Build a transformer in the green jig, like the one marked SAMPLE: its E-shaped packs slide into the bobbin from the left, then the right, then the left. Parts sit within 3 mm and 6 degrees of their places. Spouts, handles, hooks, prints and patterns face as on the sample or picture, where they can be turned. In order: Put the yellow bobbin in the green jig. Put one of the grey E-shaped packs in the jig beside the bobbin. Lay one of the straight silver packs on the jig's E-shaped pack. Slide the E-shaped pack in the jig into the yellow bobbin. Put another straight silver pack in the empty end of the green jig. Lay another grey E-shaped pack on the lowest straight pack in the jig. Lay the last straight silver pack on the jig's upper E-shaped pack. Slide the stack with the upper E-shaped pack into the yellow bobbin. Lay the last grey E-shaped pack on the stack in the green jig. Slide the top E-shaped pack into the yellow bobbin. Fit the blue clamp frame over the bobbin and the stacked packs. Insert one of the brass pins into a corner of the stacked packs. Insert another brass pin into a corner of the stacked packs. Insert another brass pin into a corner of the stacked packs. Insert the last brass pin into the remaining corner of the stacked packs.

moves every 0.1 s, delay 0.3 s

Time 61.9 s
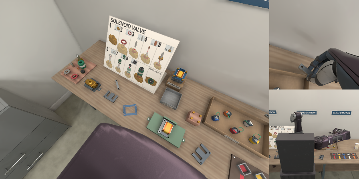C560 R659616277500600500587500550007t513528605i520547605m505548605r492536547l482535543e613549206

B471519500
B461524500
B454529500
B448532500
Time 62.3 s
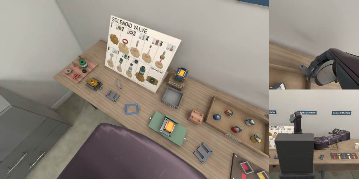C560 R658617277500600500587500549007t513528605i520548605m505548605r492536547l482535543e612549206

B446534500
B445534500
Rt501514495i498491497 B445535500
B448533500
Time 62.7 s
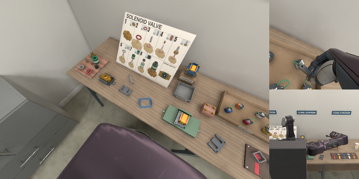C560 R658616277500600500587500549007t513528605i520548605m505548605r492536547l482535543e613549206

B453529500
B461524500
B469520500
B478514500
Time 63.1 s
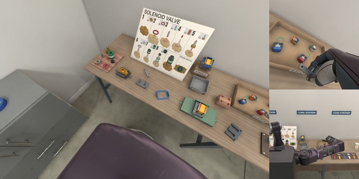C560 R659616277500600500587500549007t513528605i520547605m505548605r492536547l482535543e614549207

B488508500
hold
hold
hold
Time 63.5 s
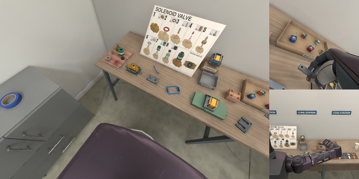C560 R659616277500600500587500549007t512528605i520547605m505548605r492536547l482535543e613549206

hold
hold
hold
hold
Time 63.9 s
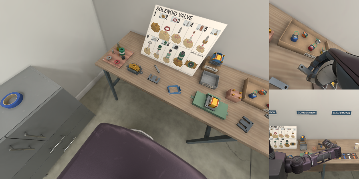C560 R658617277500600500587500549007t512528605i520547605m505548605r492536547l482535543e613549206

R495499502500494500500
R489499504500487500500
R481500506500476500500
R475501508500467500500
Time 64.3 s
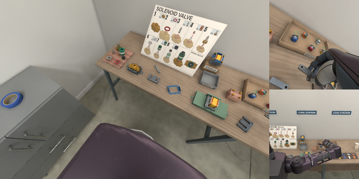C560 R659616277500600500587500549007t512528605i520547605m505548605r492536547l482535543e613549206

R470501511500460500500
R469500512500458500500
R468500512500457500500
R467501512500456500500
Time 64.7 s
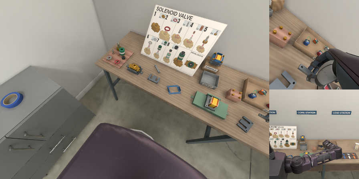C560 R652617279500600499567500574007t512528605i520547605m505548605r492536547l482535543e613549203

R467501513500456501500
R466501513500455501500
R466501513501455501500e503506525
R467501512501456500500
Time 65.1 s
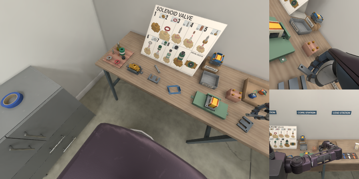C560 R639618284501600499514501599007t512528605i520547605m505548605r492536547l482535543e613550204

R468501512500457500500
R470504511500460500500
R476508509500468500500
R483512506500477500500
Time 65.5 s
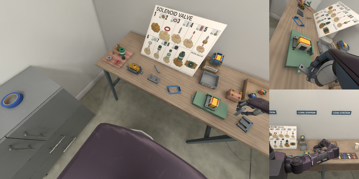C560 R626618289500600500452500588007t512528605i520547605m505548605r492536547l482535543e614553213

R490513502500488500500
R495511501500495500500
R499506500
hold
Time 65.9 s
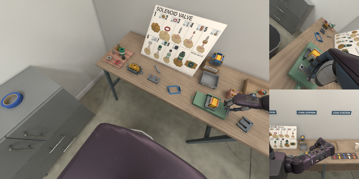C560 R616622293500600500418500557007t512528605i520547605m505548605r492536547l482535543e613557224

hold
hold
R500501499
R500503499499501499500
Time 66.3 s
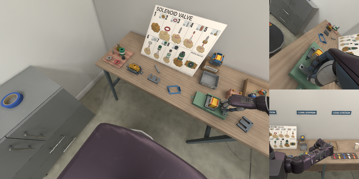C560 R615625293500600500415500553007t512528605i520547605m505548605r492536547l482535543e613559226

R500504500
R500503500
R500502500500501500500
R499500500
hold
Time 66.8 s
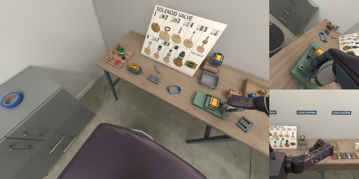C560 R616626293501600499416501554007t512528605i520547605m505548605r492536547l482535543e613560226

hold
Rt501508498i499496499m500497499
Rt500501500i500499500m500499500
Rt500498500i500502500m500502500
Rt500496500i500504500m500504500
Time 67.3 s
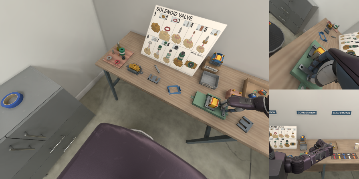C560 R616627293500600499416501555007t512528605i520547605m505548605r492536547l482535543e613560226

Rt500495499i500508499m500507499r500500501l500500501
Rm500505500r500499505l500499504
Rt501499499i500504500r500499504
Rt501501500l500499502
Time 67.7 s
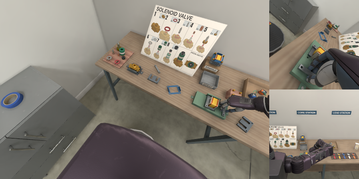C560 R616627293500600499416501555011t512525605i520548606m505549605r492536547l482535543e613560226

Rm501502500r500498503l501498503
Rr500498503
R498496500
R498490500m500502501r500500502l500500501e501491498
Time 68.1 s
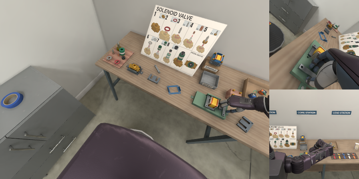C560 R616627293500600499416501555020t513522604i520555605m505554605r492535551l482534546e613560226

R499488500
hold
Rm500499500r500501501l500501501
hold
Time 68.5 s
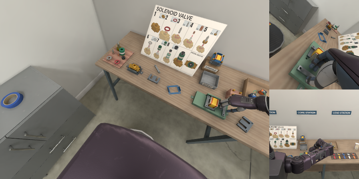C560 R616625293500600499416501555020t513523605i520555605m506556605r492533554l483532549e613558226

hold
R499494500t500495500i500506500m500505500
R499487499t500483500i500518500m500517500
R501481498500504500500t500472500i500528500m500527500
R503479496500511500500t500474499i499523500m500526499
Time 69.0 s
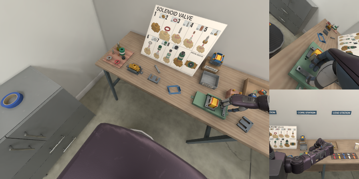C560 R616624293500600499416501555020t513523605i520555605m505556606r492534555l482533550e613557226

R508484493500522500500
R513493489500532500500i500506499m500507499
R516501487500539500500
R517506486501543500500
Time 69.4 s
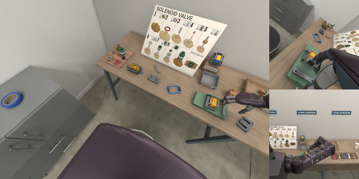C560 R617616292500600499423501563075t513496605i520583606m506583606r492534555l482533550e614554222

R518508486501545500500e497493468
R518508486500545500500
R517507486500543500500
R516507487500542500500
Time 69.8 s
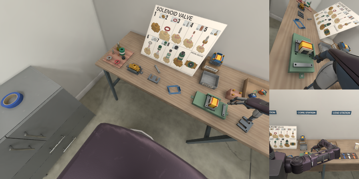C560 R623617287500600499461501592081t513492604i520587605m506587605r492534555l482533550e614552208

R516507487500543500500
R517507487500544499500
R518507486501544499500
R518506488501541499500
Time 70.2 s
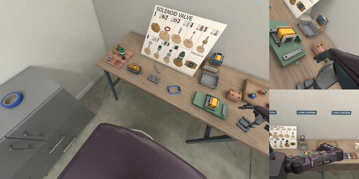C560 R632621281499600499529501596081t513492604i520587605m506587605r492534555l482533550e612550200

R514505490500533499500
R509504494500523499500
R505502497500512499500
R501500499500505500500
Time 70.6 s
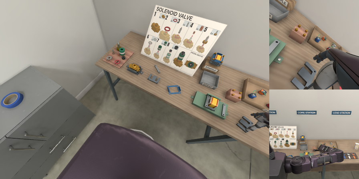C560 R639624275499600500577500564081t513492604i520587605m506587605r492534555l482533550e612552198

hold
R499499500
hold
hold
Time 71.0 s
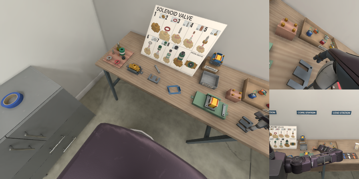C560 R641625274500600500586500550081t513492604i520587605m506587605r492534555l482533550e612553200

hold
R499500500
hold
hold
R500500501
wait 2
R499503500
R498507500
R499512500500501500500
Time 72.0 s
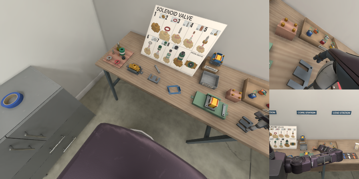C560 R641625274500600500586500550081t513492604i520587605m506587605r492534555l482533550e612553200

R499515500
R499513500500501499500
R499508500
R499504500
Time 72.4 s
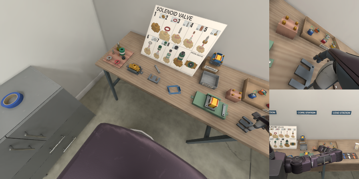C560 R641628274500600500587500550081t513492604i520587605m506587605r492534555l482533550e612554201

hold
hold
Rt500507500i500495500m500494500
hold
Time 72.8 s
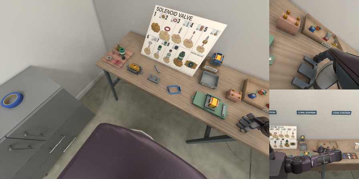C560 R641632274501600500587499549081t513492604i520587605m506587605r492534555l482533550e613556203

Rt500507501i500496500
Rt500502501i500495500m500494501
Ri500495500m500493501
Rt500501500i500495500
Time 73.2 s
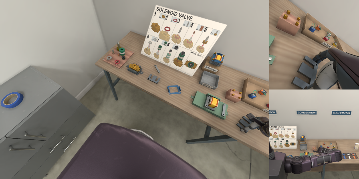C560 R641632274501600500587499549073t513497604i520582605m505584604r492534555l482533550e613556203

Rt500500499i500501500m500494500
Rt499500500
Rm500499500
Rt500514502i499493501m500494501r499500499l500500499
Rt501526500i499486500m500488500r500500497l500500498
Rt502535498i499482500m499483499
Rm499483499l501500498
Rr500500498l501501498
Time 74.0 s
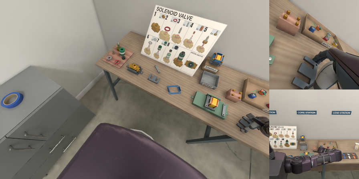C560 R641632274501600500587499549070t512497605i520579605m506581605r492534555l482533550e613556203

Rr500500498
Rr500500498l500500498
Rr500500498l500500498
R499500500
R499497500r499500498l500500498
R497492502499499501500
R489484508500496500500
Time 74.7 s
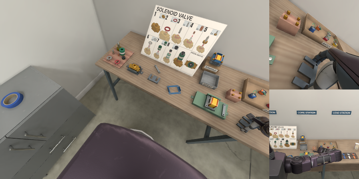C560 R641632274501600500587499549067t512499605i520578605m505580605r492534551l482533546e613556203

R479477516500492500500r500501499l500501499
R466473525500486500500
R458474531500482500500
R456478533500482500500
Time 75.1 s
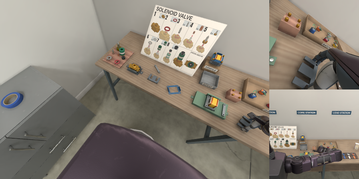C560 R640630275500600499586500550067t512499605i520578605m505579605r491534549l482533544e612555202

R459485530500484500500t501532497r500501499l500501499e503495521
R470497522500488500500e502497520
R481508513500492501500
R491513506
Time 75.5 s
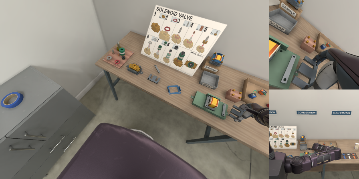C560 R624619287501600500573500569067t513499605i520578605m505579605r492535548l482534543e613553207

R496512502
R499507500
hold
hold
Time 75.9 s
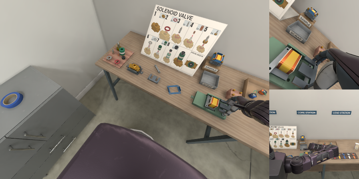C560 R615621293500600499563501577067t512499605i520578605m505580605r492535547l482535542e614553213

hold
R499500500501499500500
R500502501502499501500
R499503503502499501500
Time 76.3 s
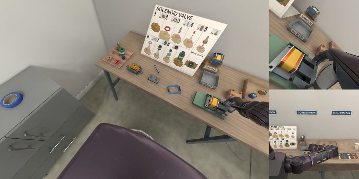C560 R615623293500600499563501577067t512499605i520578605m505580605r492535547l482535542e614554214

R497502504502499501500
R495501504
R494500504
R495499503
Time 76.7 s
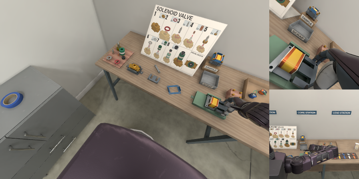C560 R615624294499600501562500578067t512499605i520578605m505580605r492535547l482535542e614554213

R497500501
R498500500
hold
hold
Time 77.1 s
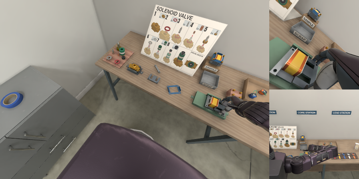C560 R613625296498600502562499579067t512499605i520578605m505580605r492535547l482535542e614555215

Rt500516501i499491501m500492500
Rt500501500i500500501m500499500
Rt500498500i500502500m500502500
Rt500496500i500504500m500504500
Ri500504499m500504500
Ri500503500
Ri500503500r500500503l500499503
Rr500499503l500499502
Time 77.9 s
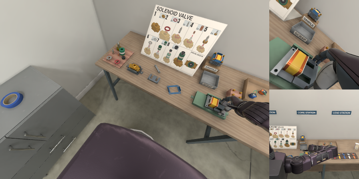C560 R613625296498600503562499579072t512496604i520580606m505582605r492535547l482535542e614555215

Rt500499500r500499506l501498505
Rl500499502
R499498500l501498503
R499495500r500499502l500499502
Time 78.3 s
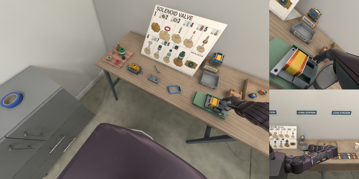C560 R613625296498600502562499579078t512494605i520585606m505585605r492535550l482534544e614555215

R499492500r500500502
R499490500
R499492500r500500501l500500501
hold
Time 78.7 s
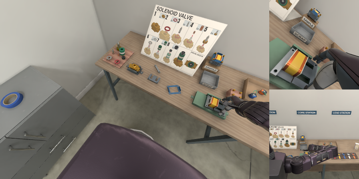C560 R613624296498600502562499579079t512493604i520585606m505585605r492534554l482532548e614555215

hold
Rl500501501
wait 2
Ri499501500m500495500
Rt501498499i497502499m499477495
Rt500497499i494503499m499457477
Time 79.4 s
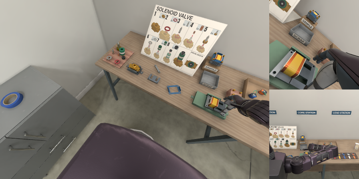C560 R613621296498600502562499579079t512493604i520585606m505585605r492534555l482533550e614554214

Rt500496499i494503499m500460464
Rm501476467
hold
Rm500498493
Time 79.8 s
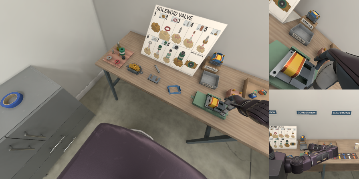C560 R613621296498600502562499579064t512492604i516586605m504551592r492534555l482533550e614554214

Rm500499495
R499498501t501503501i500498501m500500496
R496494504500499500500
R491488508500497500500
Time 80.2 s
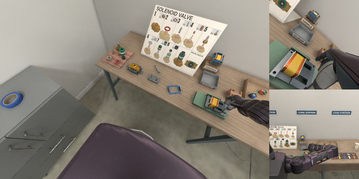C560 R613621296498600502562499579061t512489603i513589604m505536566r492534555l482533550e614554214

R479483519500493499500t500501500
R467481530500488499500e500491528
R458487539499485499500e498492540
R452495544499483500500e494496549
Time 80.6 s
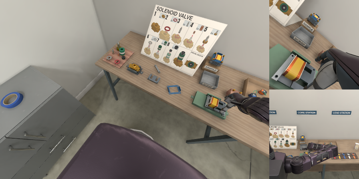C560 R611618298498600502560499580057t513492604i513587605m505537562r492534555l482533550e614553215

R449503547500482500500e489501554
R449507548500481500500
R449509547500482500500
R448509547500482499500
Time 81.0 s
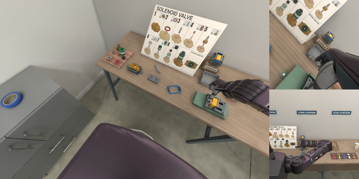C560 R594614315499600501541499591057t513492604i513587605m505537562r492534555l482533550e613551231

R448509547500481499500e471505552
R448509548500481499500e467504549
R449508548501482500500e462507547
R449508547501482500500e457508545
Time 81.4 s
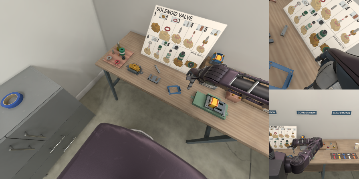C560 R573618334499600500515500599057t513492604i513587605m505537562r492534555l482533550e605553253

R452508545501482499500
R455509542501484499500
R465507532501488500500
R478504520501492500500
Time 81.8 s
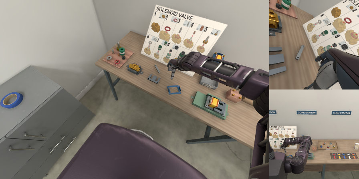C560 R552622354500600500489500599057t513492604i513587605m505537562r492534555l482533550e590555273

R491502510
hold
hold
hold
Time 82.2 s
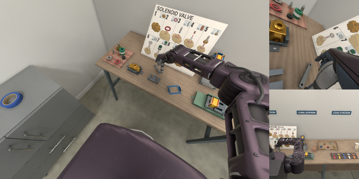C560 R540624365500600500473500596057t513492604i513587605m505537562r492534555l482533550e574560284

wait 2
R499503501500499500500
R499508502501498500500
R499513502501497500500
R499515501
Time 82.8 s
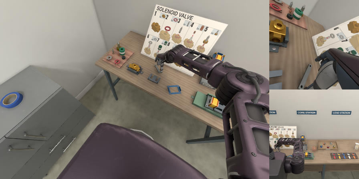C560 R540624366500600500473500596057t513492604i513587605m505537562r492534555l482533550e572561285

R499512500500499500500
R500508500
R500504500
hold
